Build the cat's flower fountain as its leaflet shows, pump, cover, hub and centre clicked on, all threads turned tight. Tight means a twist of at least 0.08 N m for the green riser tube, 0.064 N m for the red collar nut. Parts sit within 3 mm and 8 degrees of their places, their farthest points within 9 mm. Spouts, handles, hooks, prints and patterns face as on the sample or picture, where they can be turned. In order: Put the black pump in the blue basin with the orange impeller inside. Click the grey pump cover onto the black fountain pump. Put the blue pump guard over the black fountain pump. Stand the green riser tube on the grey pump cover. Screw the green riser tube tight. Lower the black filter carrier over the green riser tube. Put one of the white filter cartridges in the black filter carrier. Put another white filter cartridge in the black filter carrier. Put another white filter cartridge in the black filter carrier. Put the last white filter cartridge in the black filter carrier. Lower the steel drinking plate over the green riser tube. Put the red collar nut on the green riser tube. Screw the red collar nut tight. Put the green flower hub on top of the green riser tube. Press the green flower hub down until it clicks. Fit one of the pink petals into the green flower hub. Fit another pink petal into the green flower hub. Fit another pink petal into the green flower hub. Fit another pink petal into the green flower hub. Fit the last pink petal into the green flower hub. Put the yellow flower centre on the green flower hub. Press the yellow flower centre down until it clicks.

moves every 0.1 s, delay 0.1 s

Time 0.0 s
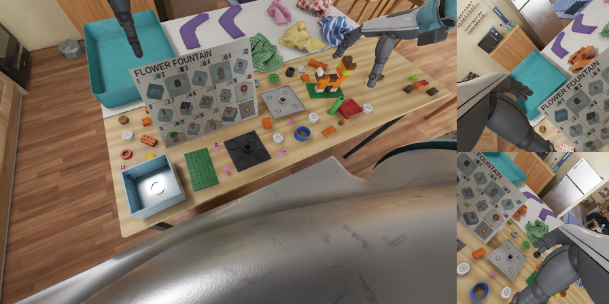C562 R579573352500600500459500591096t515488623i521606624m504606625e605478279 L453552349500600500541500409096t515512623i521394624m504394625e409525281

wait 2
R498499502501500502500
R494498506503501505500
R490496510504502508500
R487494513506503510500
R484492516507503512500
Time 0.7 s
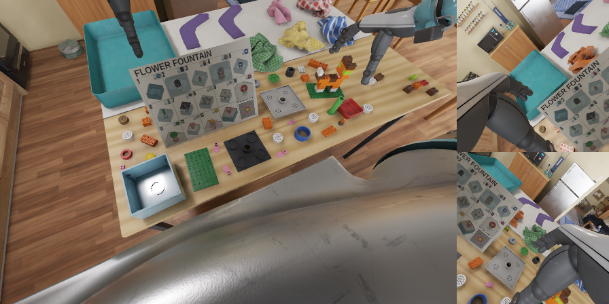C562 R575571356490599506462491592096t515488623i521606624m504606625e609481279 L453552349500600500541500409096t515512623i521394624m504394625e409525281

R482490519508504515500
R481487523509506517500
R481486524509507518500e520528504
R481485525509508519500e521533506
R481485526507510519500e521538508
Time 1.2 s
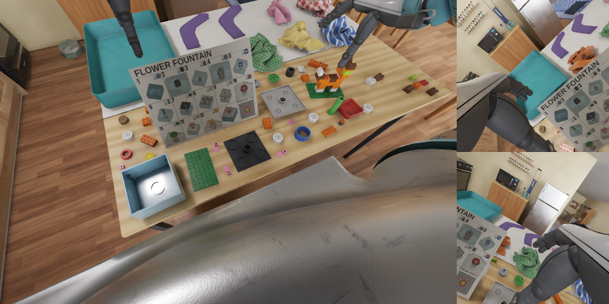C562 R564565368463590523478467592096t515488623i521606624m504606625e619494281 L453552349500600500541500409096t515512623i521394624m504394625e410525281

R482486526505511519500e518540511
R481489523501510518500e514541514
R478492520498508517500e511543517
R475496517496507515500e507544520
R473503516494505510500e502546525
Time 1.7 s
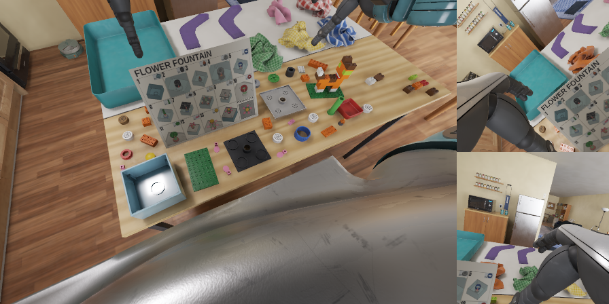C562 R552559380441575532505464593096t515488623i521606624m504606625e626516289 L453552349500600500541500409096t515512623i521394624m504394625e409525281

R473511514493501501500e496545529
R475518512494497491500e490540532
R477522508495493483500e486534532
R476521504496489479500e482527532
R474519499496485477500e479521532
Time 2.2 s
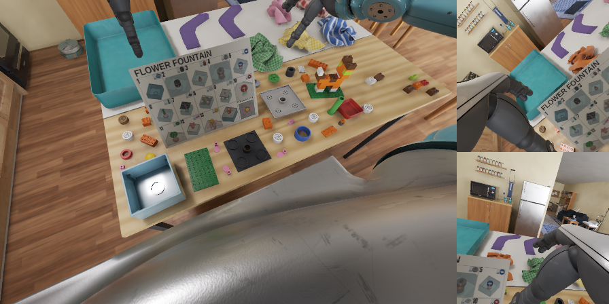C562 R539568385453586519493475596096t515488623i521606624m504606625e620536305 L453552349500600500541500409096t515512623i521394624m504394625e409525281

R473515494496482477500e477513531
R474511491496480479500e477507528
R476505489497480481500e479502524
R479503488498481483500
R483501488499482485500
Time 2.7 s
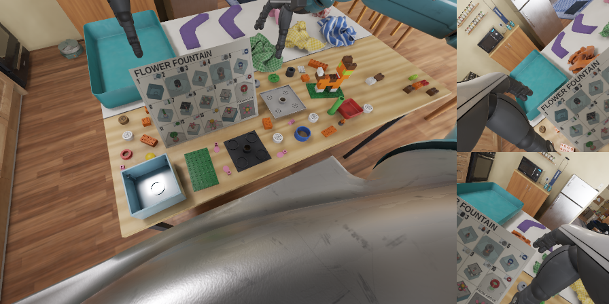C562 R527573379485599503454490588096t515488623i521606624m504606625e608539319 L453552349500600500541500409096t515512623i521394624m504394625e409525281

R486499490499485487500
R490498492499488490500
R494499495499492494500e493495506
R497500497499496497500
hold
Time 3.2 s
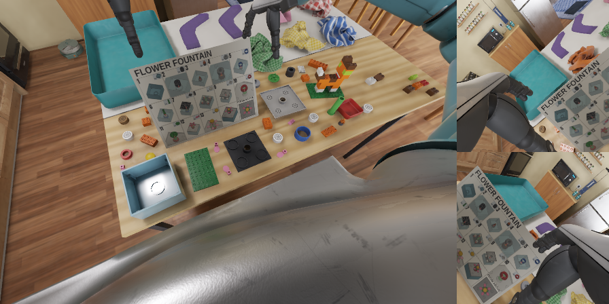C562 R523573376500600500437500577096t515488623i521606624m504606625e603538324 L453552349500600500541500409096t515512623i521394624m504394625e409525281

R500500500
hold
hold
B500498501
B499492503
B498481506
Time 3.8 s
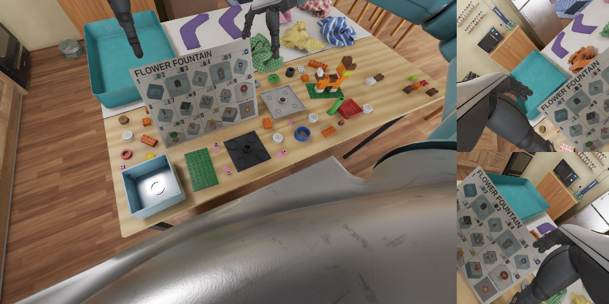C562 R523573376500600500437500577096t515488623i521606624m504606625e603538325 L453552349500600500541500409096t515512623i521394624m504394625e410525281

B497469509
B497458512
B497449515
B496442518
B495438520
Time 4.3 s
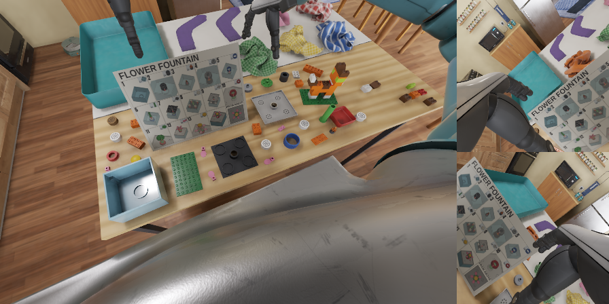C562 R523573376500600500437500578096t515488623i521606624m504606625e603538324 L453552349500600500541500409096t515512623i521394624m504394625e410525281

B495436520
B495435520
B496437520
B496441519
B496446516
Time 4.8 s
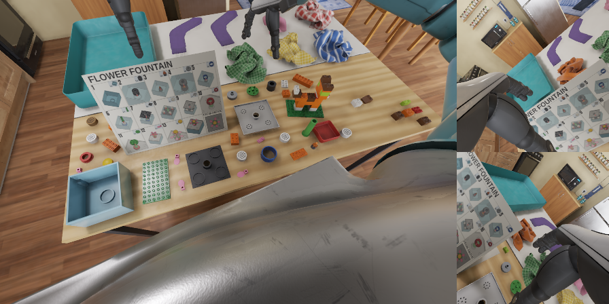C562 R523574376500600500437500577096t515488623i521606624m504606625e602538324 L453552349500600500541500409096t515512623i521394624m504394625e409525281

B496454514
B497463511
B498474508
B499485505
B499494503
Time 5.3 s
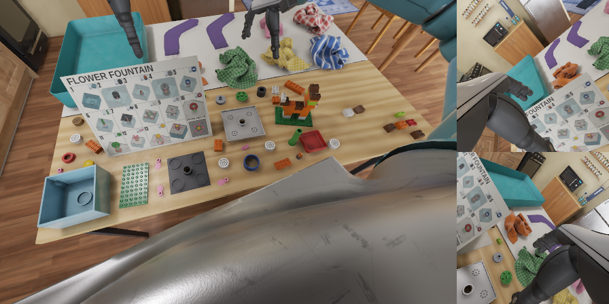C562 R523574376500600500437500577096t515488623i521606624m504606625e602538324 L453552349500600500541500409096t515512623i521394624m504394625e409525281

B498492503
B495482505
B492470509
B490459513
B488450515
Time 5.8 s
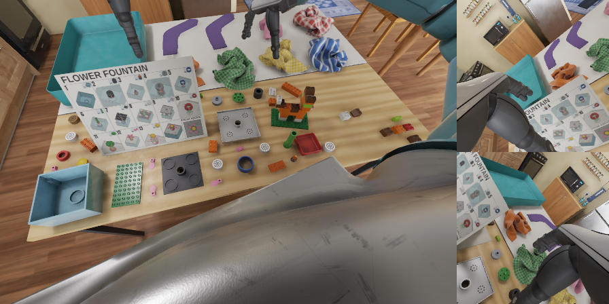C562 R523573376500600500437500578096t515488623i521606624m504606625e603538325 L453552349500600500541500409096t515512623i521394624m504394625e409525281

B486444517
B485440519
B484437520
B484436520
B485438519
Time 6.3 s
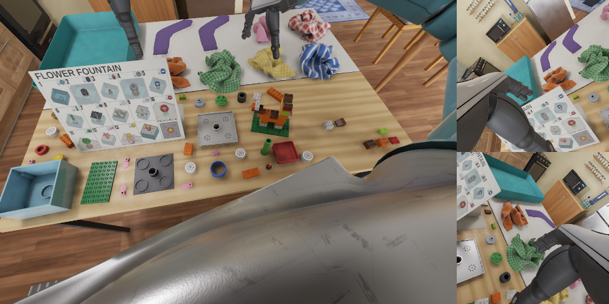C562 R523573376500600500437500577096t515488623i521606624m504606625e602538325 L453552349500600500541500409096t515512623i521394624m504394625e409525281

B486442518
B487447517
B488455515
B490464512
B493473508
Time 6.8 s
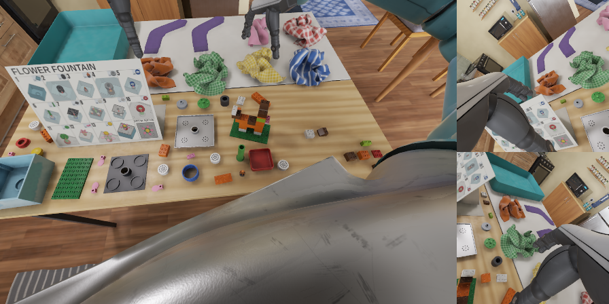C562 R523573376500600500437500577096t515488623i521606624m504606625e602538324 L453552349500600500541500409096t515512623i521394624m504394625e409525281

B496484505
hold
hold
hold
hold
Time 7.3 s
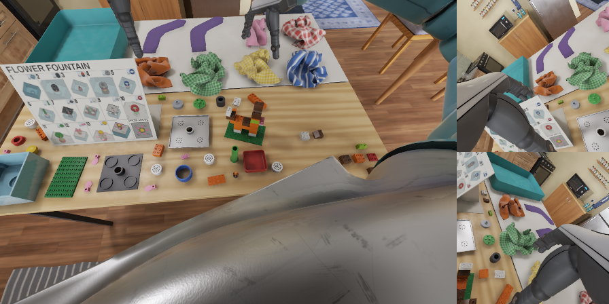C562 R523573376500600500437500577096t515488623i521606624m504606625e603538325 L453552349500600500541500409096t515512623i521394624m504394625e410525281

hold
hold
hold
hold
Lm500503500
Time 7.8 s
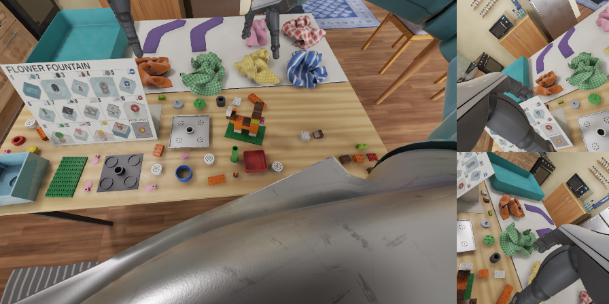C562 R523573376500600500437500577096t515488623i521606624m504606625e603538324 L453552349500600500541500409096t515512623i521394624m504394625e410525281

Li498500500m500520498
Li496500500m500547483
Li495500500m502556459
Lm502541454
Li498500500m502517466
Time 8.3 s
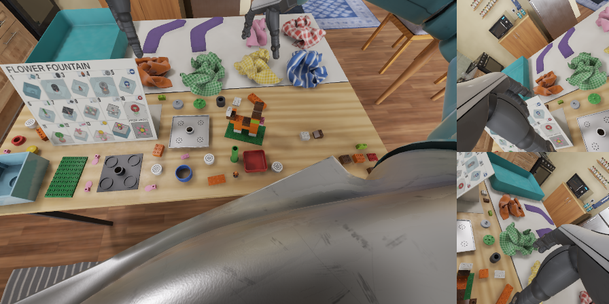C562 R523573376500600500437500577096t515488623i521606624m504606625e603538324 L453552349500600500541500409073t515512623i516395624m506453589e409525281

hold
hold
L505508497500504500500t500499500i499501500
L511516493500507500500t500494501i499507501
L516525490500511500500t500488501i500511501
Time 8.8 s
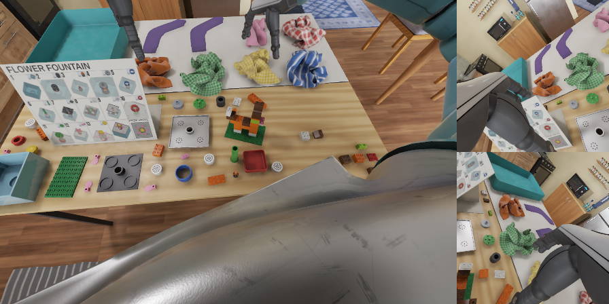C562 R523573376500600500437500577096t515488623i521606624m504606625e602538324 L455555348500600500537500407068t515510623i515397624m506457575e409527281

L519530488500514500500t500485501i500514501
L521534486500516500500t500487500i500513500
L522535485500516500500t500488500i500513500
L523535485500516500500t500487500i500512500
L523535485500516499500t500486500i500513500e498519497
